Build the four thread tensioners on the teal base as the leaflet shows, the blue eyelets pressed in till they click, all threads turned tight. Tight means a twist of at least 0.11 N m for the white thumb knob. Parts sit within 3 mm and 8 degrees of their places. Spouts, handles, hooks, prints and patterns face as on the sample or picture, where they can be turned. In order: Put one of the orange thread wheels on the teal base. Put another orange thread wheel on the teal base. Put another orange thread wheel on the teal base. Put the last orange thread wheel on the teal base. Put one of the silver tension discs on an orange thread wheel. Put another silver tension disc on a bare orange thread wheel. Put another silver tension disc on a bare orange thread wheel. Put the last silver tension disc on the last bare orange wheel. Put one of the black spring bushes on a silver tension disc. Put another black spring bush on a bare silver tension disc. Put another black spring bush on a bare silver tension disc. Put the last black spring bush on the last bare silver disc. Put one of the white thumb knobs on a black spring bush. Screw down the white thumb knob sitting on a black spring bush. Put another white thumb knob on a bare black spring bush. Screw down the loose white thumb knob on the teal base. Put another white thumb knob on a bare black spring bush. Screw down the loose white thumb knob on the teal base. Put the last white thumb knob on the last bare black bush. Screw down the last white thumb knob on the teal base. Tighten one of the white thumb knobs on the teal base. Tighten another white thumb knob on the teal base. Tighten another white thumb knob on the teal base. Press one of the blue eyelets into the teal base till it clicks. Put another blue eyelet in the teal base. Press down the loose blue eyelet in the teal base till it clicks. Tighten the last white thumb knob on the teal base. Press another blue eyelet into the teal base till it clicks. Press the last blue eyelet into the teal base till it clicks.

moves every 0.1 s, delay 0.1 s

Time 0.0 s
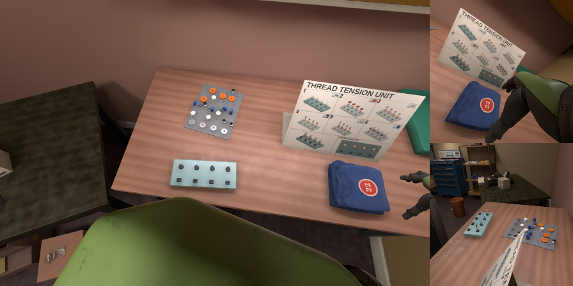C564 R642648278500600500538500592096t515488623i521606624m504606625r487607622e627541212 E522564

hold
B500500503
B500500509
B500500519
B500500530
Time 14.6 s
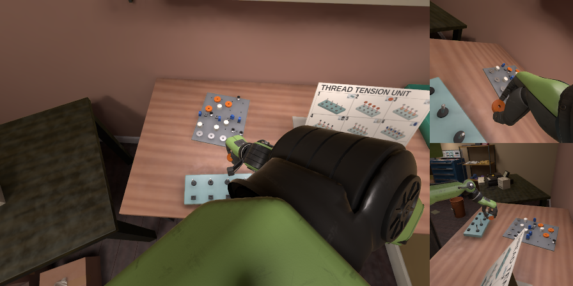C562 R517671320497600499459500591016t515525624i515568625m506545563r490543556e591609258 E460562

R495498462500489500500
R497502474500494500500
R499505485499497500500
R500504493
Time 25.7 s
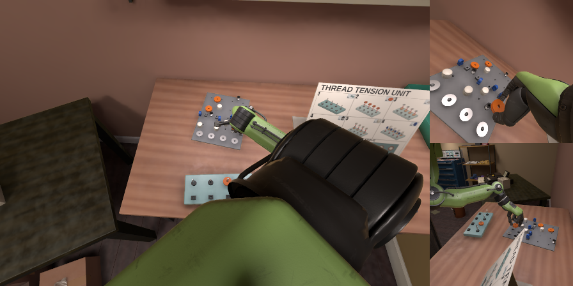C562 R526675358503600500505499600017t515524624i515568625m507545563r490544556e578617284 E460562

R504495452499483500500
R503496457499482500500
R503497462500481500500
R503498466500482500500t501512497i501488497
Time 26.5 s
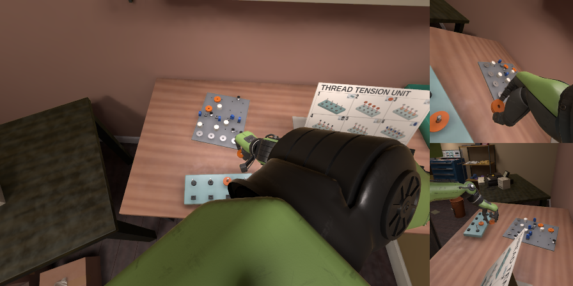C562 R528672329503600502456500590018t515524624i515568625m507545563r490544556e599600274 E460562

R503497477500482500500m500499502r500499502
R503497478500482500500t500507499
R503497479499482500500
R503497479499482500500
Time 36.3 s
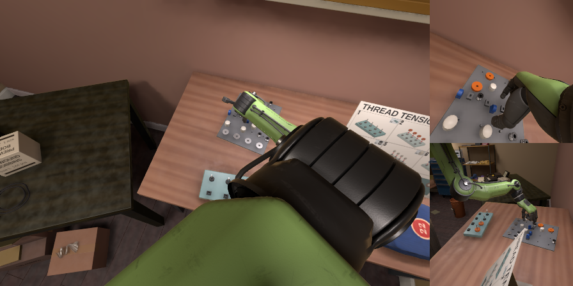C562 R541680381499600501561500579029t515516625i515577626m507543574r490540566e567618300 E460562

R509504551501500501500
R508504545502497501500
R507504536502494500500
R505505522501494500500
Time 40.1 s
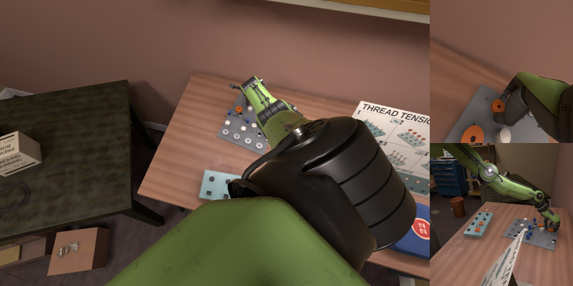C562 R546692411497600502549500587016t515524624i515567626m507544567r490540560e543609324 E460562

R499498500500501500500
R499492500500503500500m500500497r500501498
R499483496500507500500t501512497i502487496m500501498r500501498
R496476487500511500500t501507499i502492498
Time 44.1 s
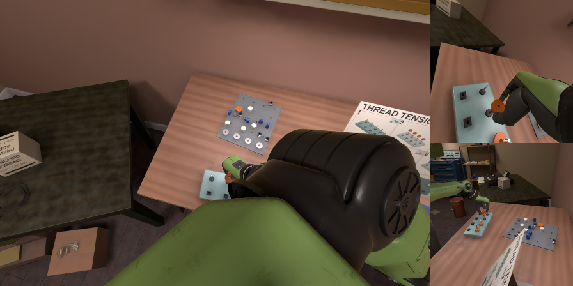C562 R516675307497600498447500585017t515524624i515568626m507544564r490543558e589609246 E460562

R500504500
R500504500
hold
R499500500
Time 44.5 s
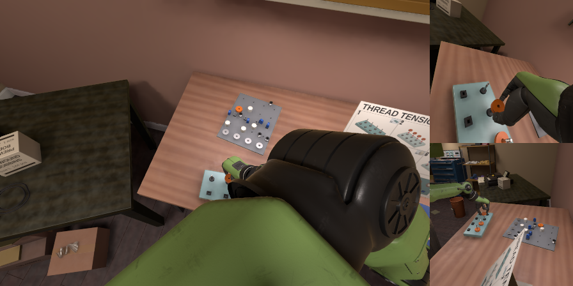C562 R516677307497600498447500585017t515524624i515568626m507544564r490543558e588609245 E460562

hold
hold
R500505500
R500511500
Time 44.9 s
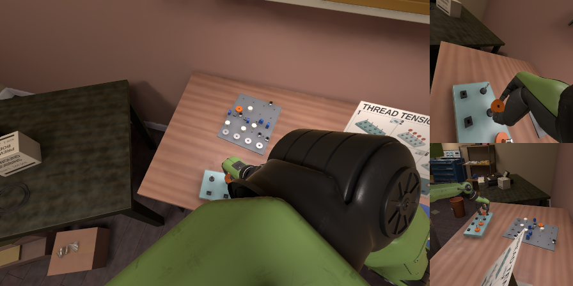C562 R516678307497600498447500585017t515524624i515568626m507544564r490543558e587610245 E460562

R500513500
R500512500
R500513500500501500500
R500512500
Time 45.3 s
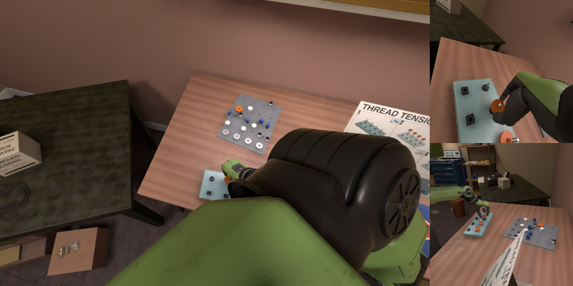C562 R516683307497600498447500585017t515524624i515568626m507544564r490543558e585612243 E460562

R500509500
R500505500
R500502500
hold
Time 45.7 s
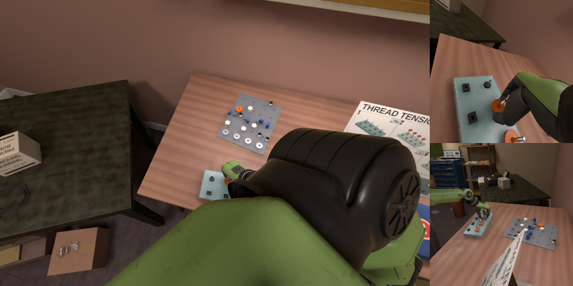C562 R516686307497600498448500585017t515524624i515568626m507544564r490543558e583613243 E460562

hold
Rt500503499i501496499
Rt500499500i500499500
Rt500499500i500502500
Rt500498500i500503500
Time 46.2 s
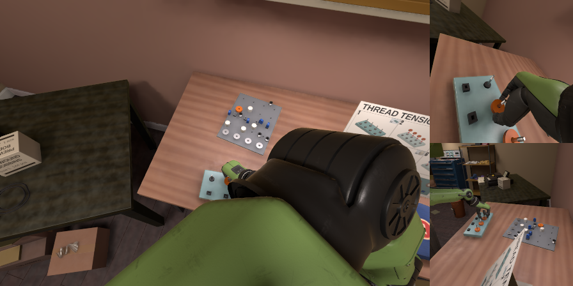C562 R516686307497600498448500585020t515522624i515570626m507544565r490543558e583613243 E460562

Rt500497500i500504500
Rt500493500i500508500m500499502r500499502
Rt500495500m500499505r500499505
Rm500500506r500499505
Ri500501499m500500506r500499505
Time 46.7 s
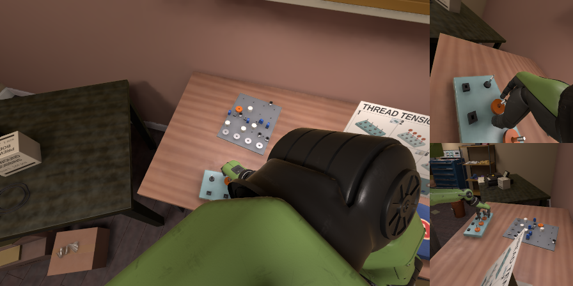C562 R516686307497600498448500585029t515517624i515578626m507543569r490541562e583613243 E460562

Rm500500505r500499504
hold
hold
R499497500
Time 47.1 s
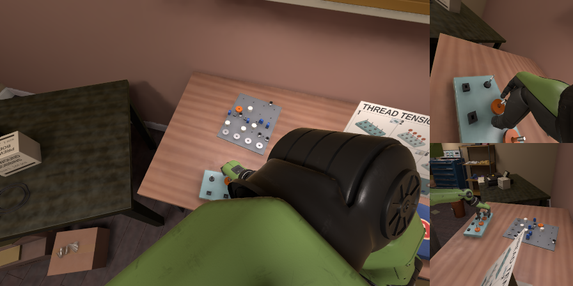C562 R516686307497600498448500585029t515516624i515578625m507543574r490540566e583613243 E460562

R499490500
R501480503
R502468507500501499500
R505471519500504498500
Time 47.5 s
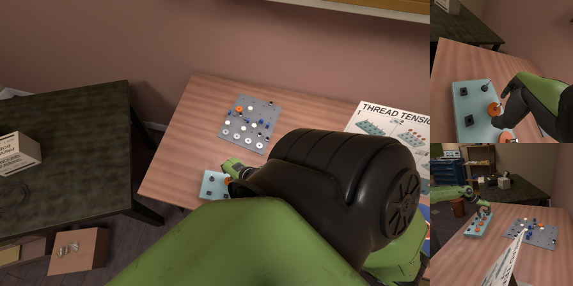C562 R516680308497600498448500585029t515516624i515578625m507543574r490540566e586611244 E460562

R508486535500509496500
R509498544500513495500
R509503545500515495500
R508503542500516496500
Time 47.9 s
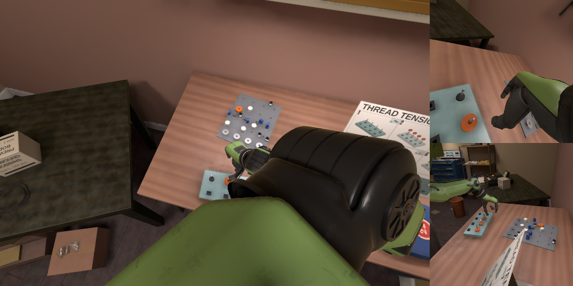C562 R520675325503600497464504593029t515516624i515578625m507543574r490540566e589612262 E460562

R507503539500517496500
R506502538499517496500
R506502537499517496500
R506502535499517496500
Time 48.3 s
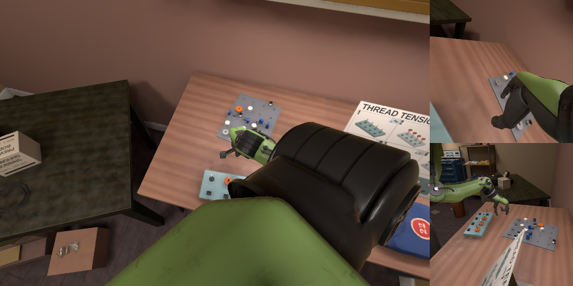C562 R523676341508600494489506599029t515516624i515578625m507543574r490540566e581617274 E460562

R506502535499517497500
R506502535499517497500
R507502535498516497500
R507503537498516497500
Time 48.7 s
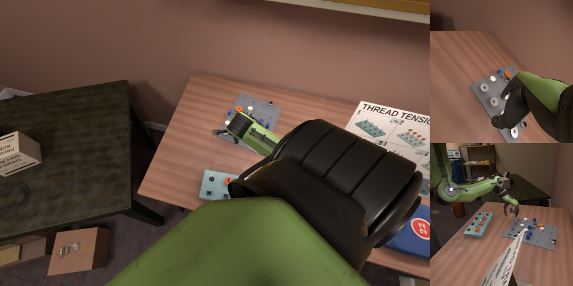C562 R526678356510599489515509598029t515516624i515578625m507543574r490540566e571621285 E460562

R508503539498517497500
R509503542497516497500
R510503546497514497500
R511503544497510497500
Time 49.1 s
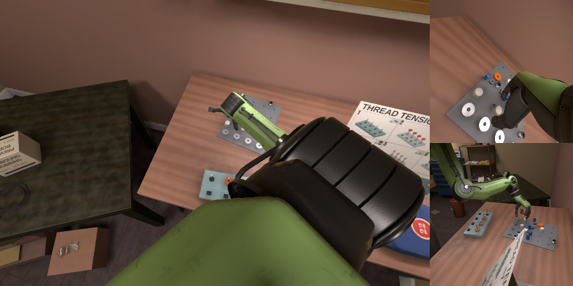C562 R529680374511598482539512591029t515516624i515578625m507543574r490540566e558622300 E460562

R511504538498505497500
R510506527499501498500
R507507514500498499500
R504505505500497499500
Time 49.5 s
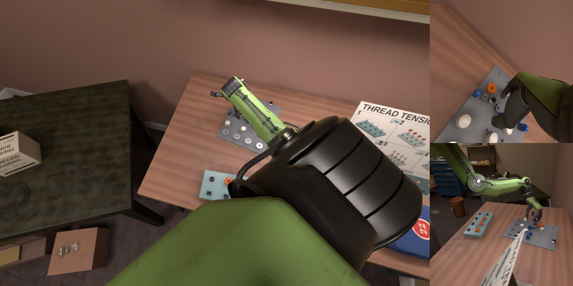C562 R533682386513597479542514590029t515516624i515578625m507543574r490540566e551619309 E460562

hold
hold
hold
R501505500501498500500t500503500i500498500
R501511499501495500500t501508499i501493500m500500499r500500499
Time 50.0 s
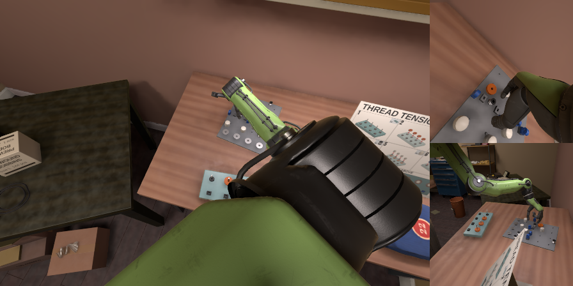C562 R533683387514597479540514590029t515516624i515578625m507543574r490540566e551619309 E460562

R501514499500493500500t500503500i500498500m499500500r500500501
R501514499500493500500t500498500i500501500
R501512499500495500500m500500501r500500501
R501510498500496500500
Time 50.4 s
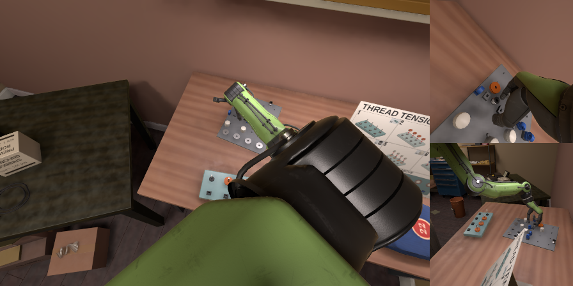C562 R534689386516597481532514594025t515519624i515575625m506543574r490540567e551620307 E460562

R498506496500495500500
R495502494500495500500
R494501492500495500500
R494501492500495500500
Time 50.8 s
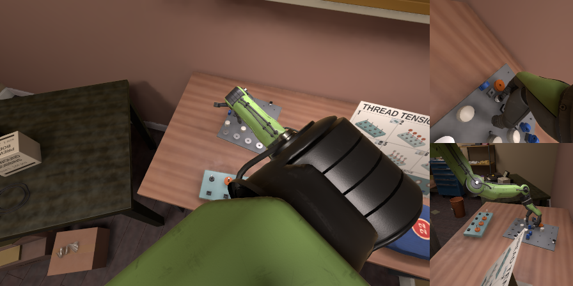C562 R533691385517597482525514596028t515517624i515576625m506543574r490540567e552621305 E460562

R494501492500495500500
R493501492500496500500
R493501492500496500500i500499501
R493501493500495500500
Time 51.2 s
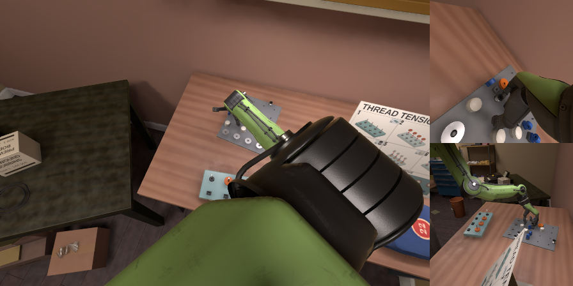C562 R531691381518597483518513597028t515517624i515577625m506543574r490540567e553622302 E460562

R493501492500495500500
R494501492500496500500
R496501495499497500500i501499500
hold
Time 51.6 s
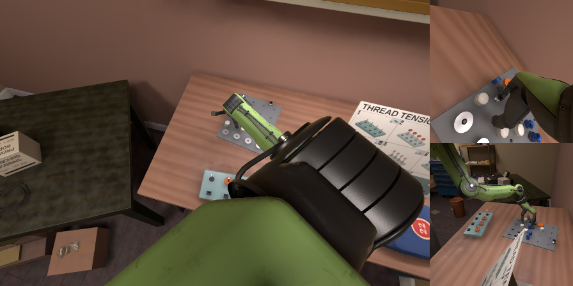C562 R528691378519597485511513598028t515517624i515576626m506543574r490540567e554623300 E460562

R499499501500502500500
R500496502500503500500
R500490502500505500500
R499485501500507500500
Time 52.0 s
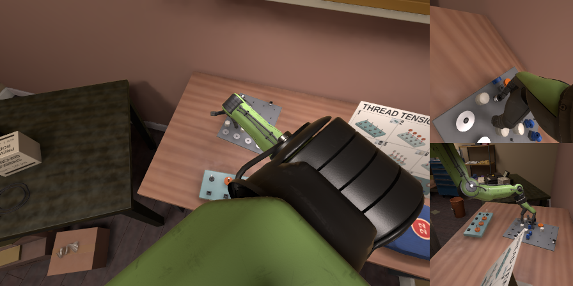C562 R528690378519597484514513598027t515517624i515576626m506543574r490540567e554623300 E460562

R498483501500507500500
R498484501500506500500
R499490501500504500500
hold
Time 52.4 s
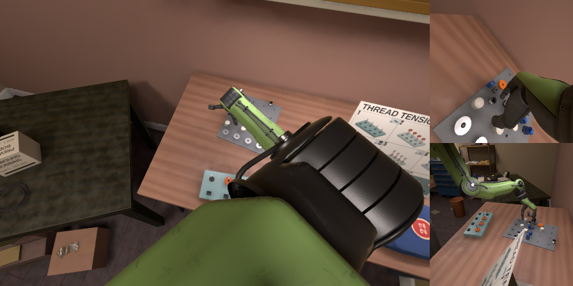C562 R528683379517597483523513597027t515517624i515576626m506543574r490540567e554622302 E460562

hold
hold
R500500501500497499500t500499500i500501499
R500500504501494499500
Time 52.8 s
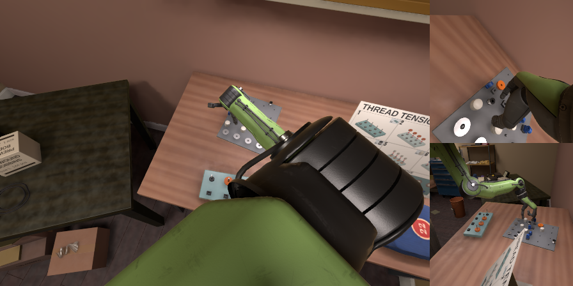C562 R528683379518597482522513597027t515517624i516576626m506543574r490540567e554622302 E460562

R501500508502490498500
R501500511502486497500
R501500514503484496500
R501500516504483496500
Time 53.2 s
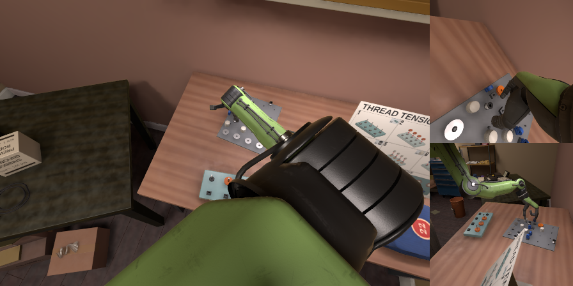C562 R528683384525596490504510599029t515516624i516577625m506543574r490540567e555621303 E460562

R502500518505483496500
R503501520506484496500
R502502519505486496500
R502503515504489497500
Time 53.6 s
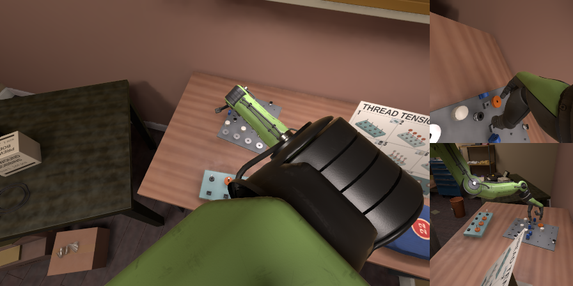C562 R530683393532595504481503598029t515516624i516577625m506543574r490540567e555620305 E460562

R501504510503492498500
R501505505502495499500
R500504502
hold
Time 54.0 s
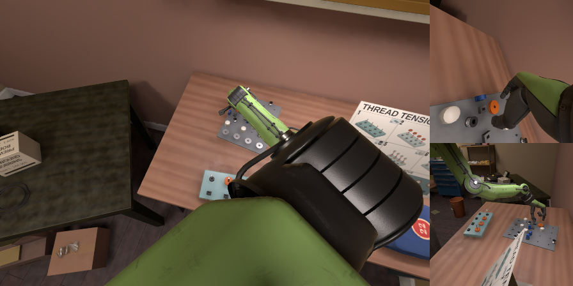C562 R530685396533594509473500596029t515516624i516577625m506543574r490540567e554620306 E460562

hold
hold
R501504504500499500500
R502509507
R502511506500499500500
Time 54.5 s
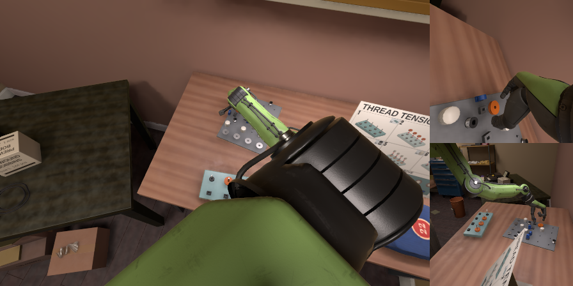C562 R530687397533594509472500596029t515516624i516577625m506543574r490540567e553620307 E460562

R503511503
R503509501501499500500
R502507501
R502505500500499500500
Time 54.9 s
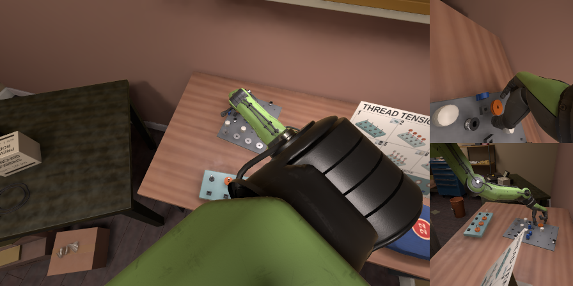C562 R532691398533594510471500596029t515516624i516577625m506543574r490540567e551620307 E460562

R501503500
hold
hold
Rt500504500i499497500
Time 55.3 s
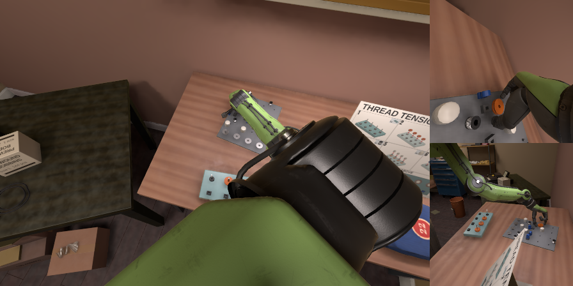C562 R532692399533594510470500595029t515516624i515577625m506543574r490540567e551620308 E460562

Rt500505500
Ri500496500
Rt501504500i500496500
Rt501504500
Rt501504500i500496500
Rt501504500i500496500
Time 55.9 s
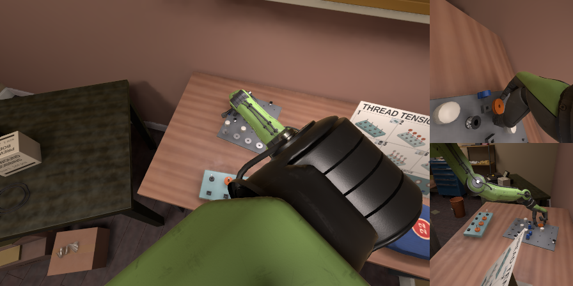C562 R532692399533594510470500595021t514521624i515571625m506543574r490540567e551620308 E460562

Rt501504500i500496500
Rt501505500i500496500
Rt501502500i500501500
Rt501505499i501495499m500500499r500500499
Rt502510498i502490498m500500497r500500497
Rt502514497i502485497
Rm500500497r500500497
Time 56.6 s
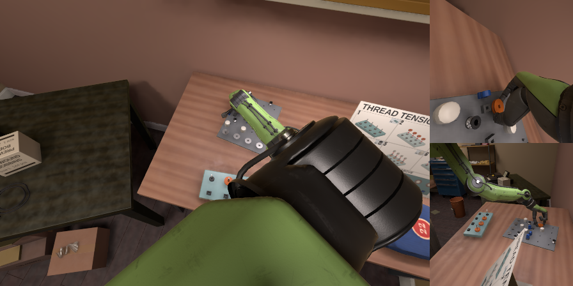C562 R532692399533594510470500595017t514524624i515569625m507543572r490540565e551620308 E460562

Rt502514497m500500497r500500497
Ri502486496m500500497r500500497
Rt502515496m500500497r500500497
hold
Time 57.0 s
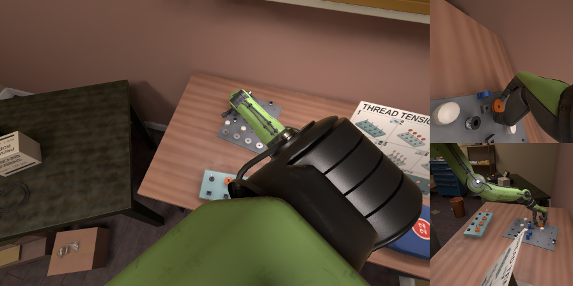C562 R532692399533594510470500595016t514524624i515568625m507543568r490540560e551620308 E460562

R501500500m500500497r500501497
R501494500500502500500
R500486498500503500500t501512497i501488497m500500497r500501498
R495477489t500507499i501492499r500501498
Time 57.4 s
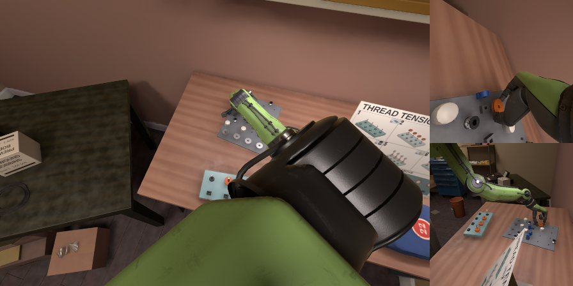C562 R532690399533594510472500596016t515525624i515568625m507544566r490541558e551620307 E460562

R491472477500501500500t500506499i501494499m500501498r500501499
R488477464500496500500t500507499i501493499m500501500
R484487454500491500500t500509498i501491498m500501500
R482493450500487500500t500511498i501490497
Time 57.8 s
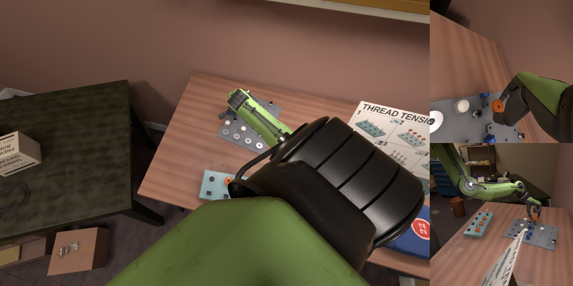C562 R528680387533594511469500595017t515524624i515568626m507544564r490542556e560620301 E460562

R481494450500485500500t501512498i502488497m500500499
R481495449499485500500t501513497i502487497r500501499
R481495449499484500500t501515496i502486496
R482494449500483500500
